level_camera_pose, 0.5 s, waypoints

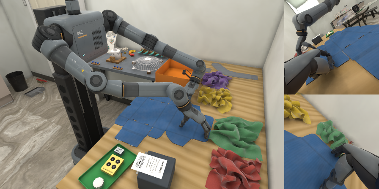R 225 616 610, -5 100 1, 93 5 -36, 96, tips 17 -13 122, 29 106 123, 6 104 125, -18 107 121. L 224 642 860, -21 97 -11, 49 20 85, 0, tips 35 -77 95, 30 -110 121, 6 -40 65, -13 -38 59. Base. Camera 639, -2 55 83, 100 4 0
R556654403495600501593505464096t500500500i500500500m500500500r500500500 L556661465479597489549520585000t500500500i500500500m500500500r500500500 B500500500

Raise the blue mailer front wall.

R561655400494600502593506464096t500500501m500505499 L556664465482598493550515585000i499512504
